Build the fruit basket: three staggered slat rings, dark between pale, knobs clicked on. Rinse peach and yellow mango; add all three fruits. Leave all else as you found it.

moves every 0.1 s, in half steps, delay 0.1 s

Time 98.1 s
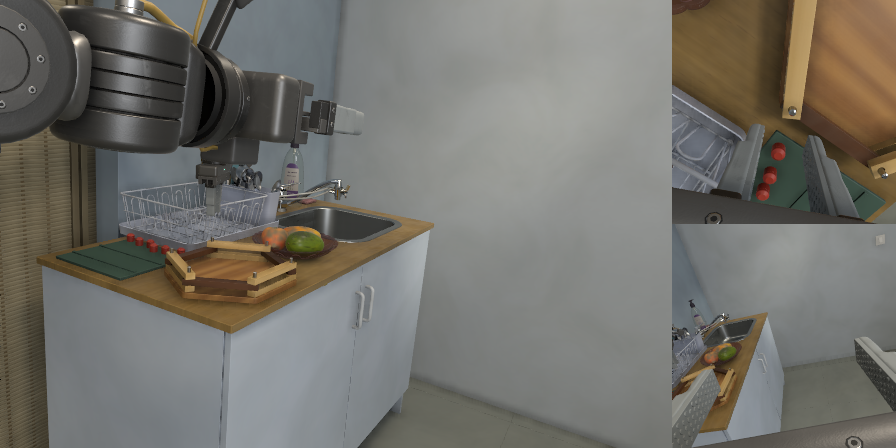C514 R494504379542509590591500458110e414487278 L422581588501600500486500401033e365491581

L371502511500524502500
L379510509500522502500
L395522508498520500500
L415540507498518500500
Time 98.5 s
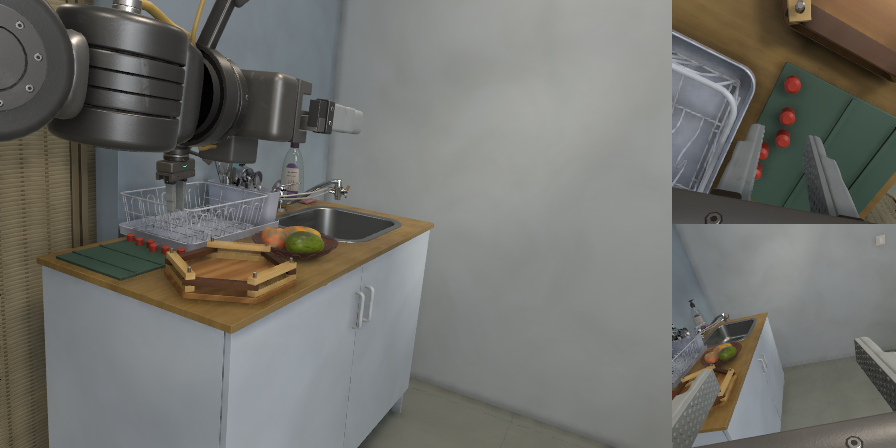C514 R494504379542509590591500458110e414487278 L400582589500600501472501404033e347492583

L438558507500512500500
L464576506500506502500
L482576503500504500500
L496560500500502500500
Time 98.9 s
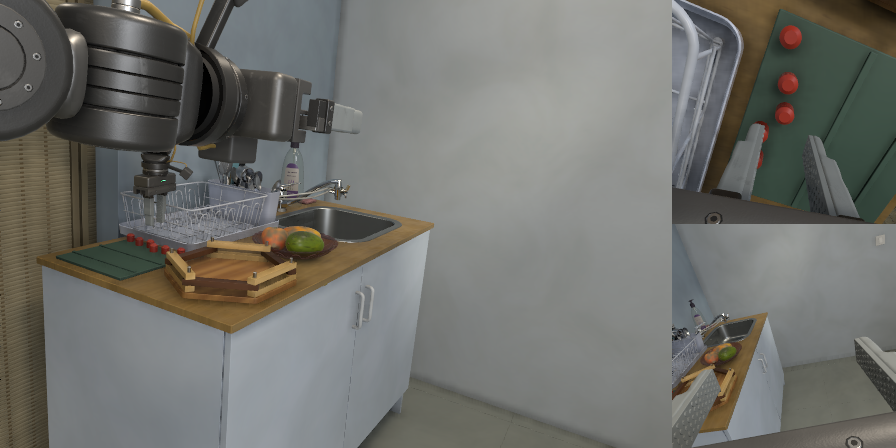C514 R494504379542509590591500458110e414487278 L389596591500600500464500407033e339493582

L498538500
L500516500
hold
hold
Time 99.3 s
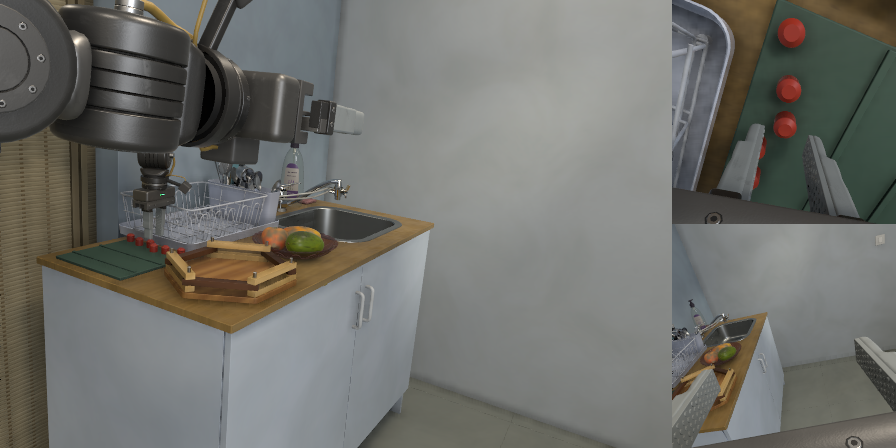C514 R494504379542509590591500458110e414487278 L388601591500600500464500407033e341494582

hold
L500508500
L500518500
L500532500
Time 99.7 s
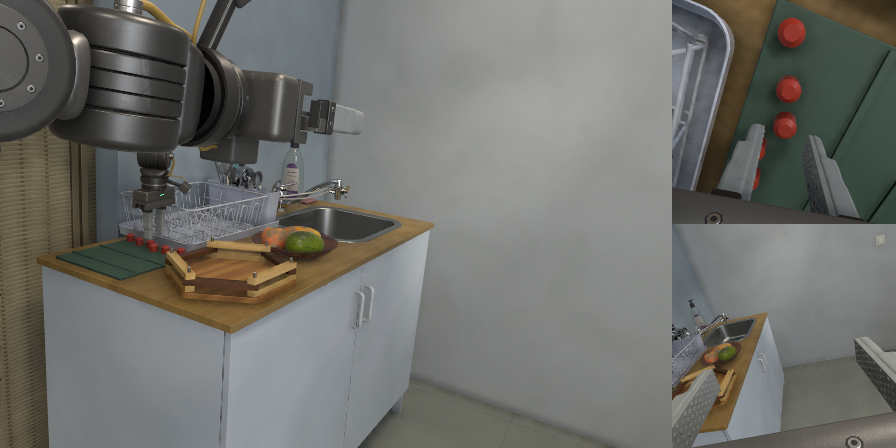C514 R494504379542509590591500458110e414487278 L388603590500600500464500407033e342494582

L500538500
L500536500
L500524500
L498512500
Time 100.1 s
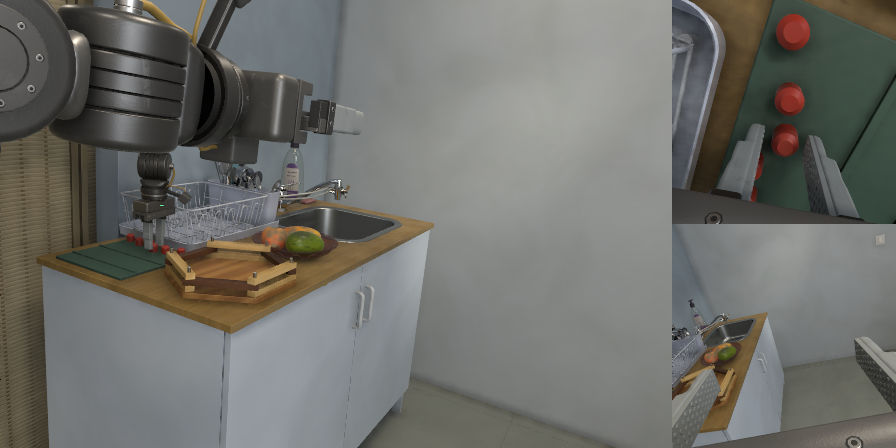C514 R494504379542509590591500458110e414487278 L389609591500600500464500407033e346496582

hold
hold
hold
hold
L500500500500500500467
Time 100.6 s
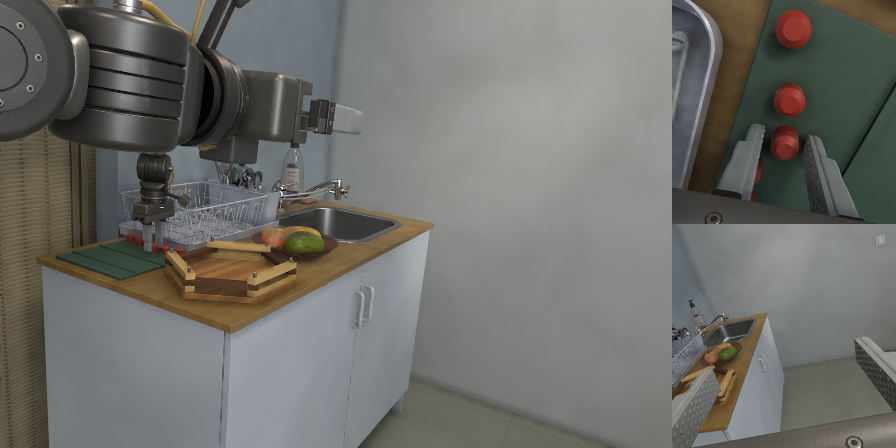C514 R494504379542509590591500458110e414487278 L388610591500600500464500407033e346496582

hold
hold
hold
hold
hold
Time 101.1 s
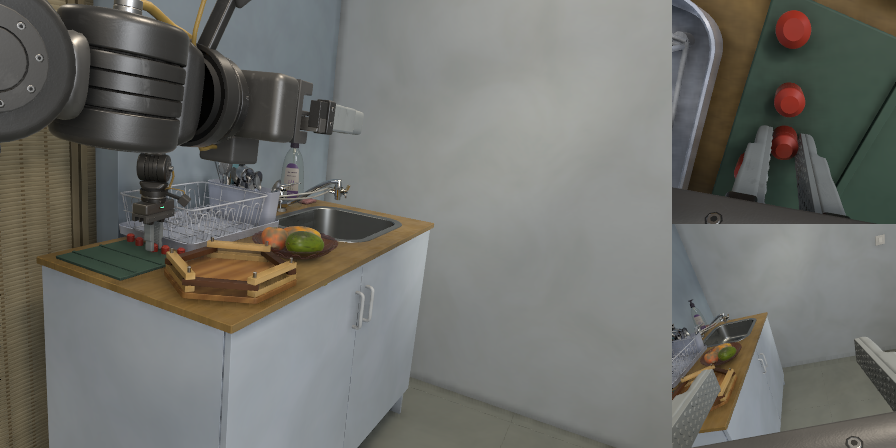C514 R494504379542509590591500458110e414487278 L388610591500600500464500407020e346496582

L502494500
L502480500
L500458498
L498432498
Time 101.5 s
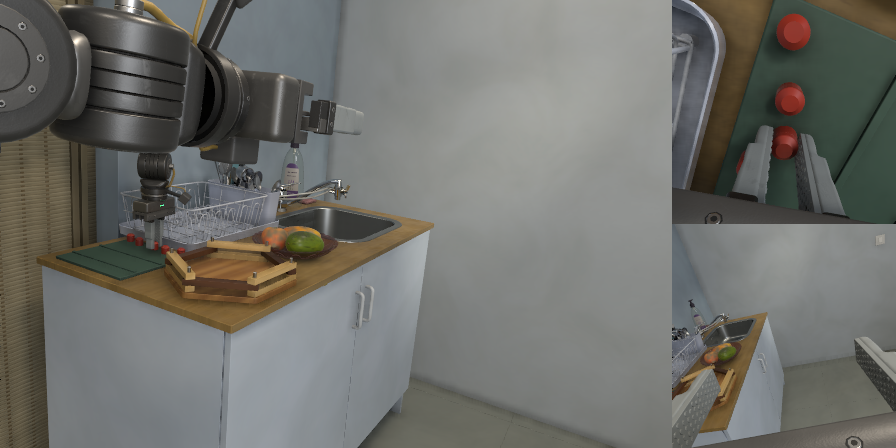C514 R494504379542509590591500458110e414487278 L389607591500600500464500407020e345495582

L504418494
L517416485
L538434468
L559454451
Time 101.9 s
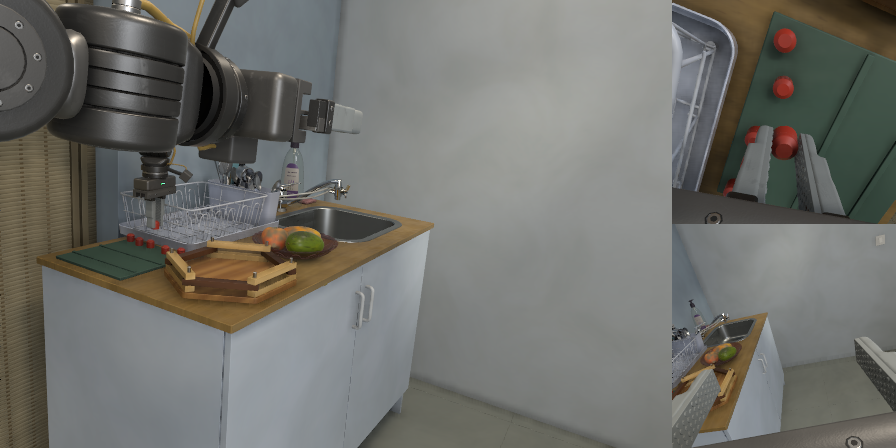C514 R494504379542508590591500458110e414487278 L391591587501600500464501407020e338492582

L582474432
L599488417
Re500500502 L607498408e616500496
L607500406e625494489
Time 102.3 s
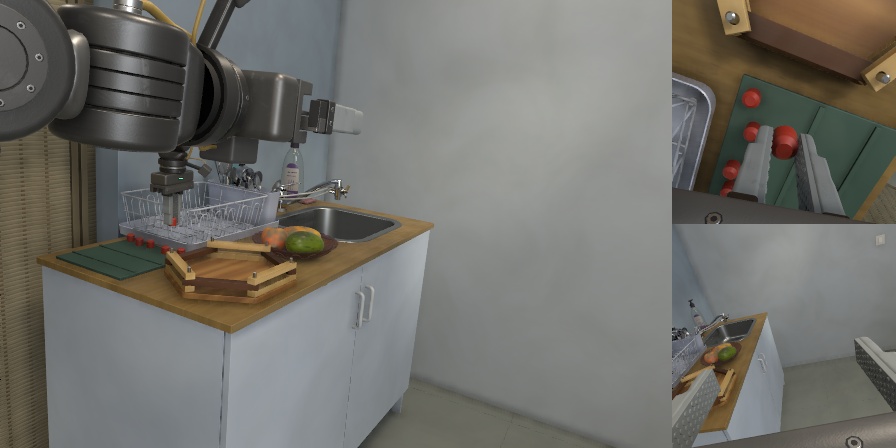C514 R494504379542509590591500458110e414487278 L409587572500600500464500407020e356493582

L609498406
L607500406
L607500406
L605500406
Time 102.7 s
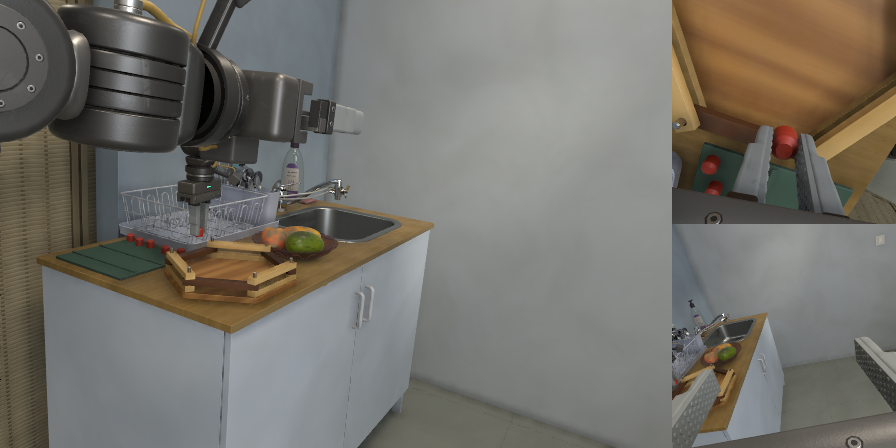C514 R494504379542509590591500458110e414487278 L431587554500600500464500407020e381493577

L607498406
L607498406
L607500408
L603502410
